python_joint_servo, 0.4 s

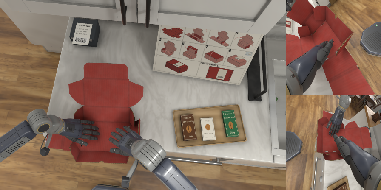R joints 48 91 -67 99 97 -90 -9, 442 -159 1082, -10 -23 -97, 47 85 -25, 29, tips 56 104 74, 27 143 97, 5 153 103, -17 145 97, -39 120 88. L joints 37 81 -88 82 96 -74 -44, 496 120 931, 0 25 -97, -6 97 25, 30, tips 55 -104 74, 27 -144 97, 4 -153 102, -18 -145 97, -40 -123 85. Torso joints 580. Base. Camera 381 -194 1990, 30 3 -95, 11 -99 1
right.servo_j([0.838, 1.591, -1.171, 1.728, 1.698, -1.573, -0.160])
right.gripper.move(0.029)
right.move_thumb(0.056, 0.104, 0.074)
right.move_index(0.027, 0.143, 0.097)
right.move_middle(0.005, 0.153, 0.103)
right.move_ring(-0.017, 0.145, 0.097)
right.move_little(-0.039, 0.120, 0.088)
left.servo_j([0.648, 1.417, -1.537, 1.436, 1.670, -1.283, -0.767])
left.gripper.move(0.030)
left.move_thumb(0.055, -0.104, 0.074)
left.move_index(0.027, -0.144, 0.097)
left.move_middle(0.004, -0.153, 0.102)
left.move_ring(-0.018, -0.145, 0.097)
left.move_little(-0.040, -0.123, 0.085)
torso.move(0.580)
base.move(0.000, 0.000, 0.000)

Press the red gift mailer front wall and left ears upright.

right.servo_j([0.852, 1.597, -1.203, 1.897, 1.541, -1.432, 0.244])
right.move_index(0.027, 0.144, 0.097)
right.move_middle(0.005, 0.153, 0.102)
right.move_ring(-0.017, 0.144, 0.098)
right.move_little(-0.040, 0.123, 0.085)
left.servo_j([0.618, 1.436, -1.560, 1.420, 1.656, -1.315, -0.749])
left.gripper.move(0.015)
left.move_index(0.027, -0.144, 0.096)
left.move_middle(0.007, -0.135, 0.118)
left.move_ring(-0.018, -0.145, 0.098)
left.move_little(-0.040, -0.124, 0.084)
torso.move(0.576)
